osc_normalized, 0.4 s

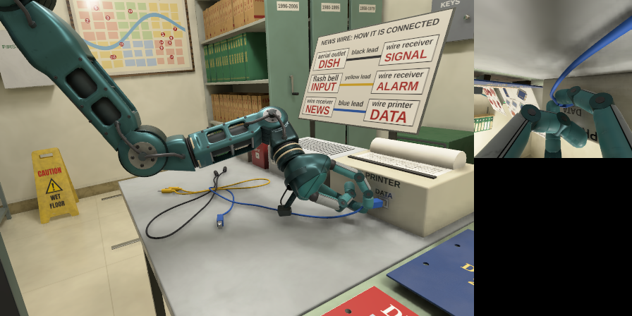R 565 -295 42, 59 -62 -52, 81 45 38, 16, tips 0 29 107, 10 6 148, -7 4 147. Base. Camera 141 -635 298, 43 86 -27, 88 -47 -8

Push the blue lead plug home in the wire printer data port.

[0.015, -0.025, -0.017, 0.000, 0.000, 0.000, 0.99, 0.000, 0.000, 0.000, 0.000, 0.000, 0.000, 0.000, 0.000, 0.000, 0.000, 0.000, 0.000]
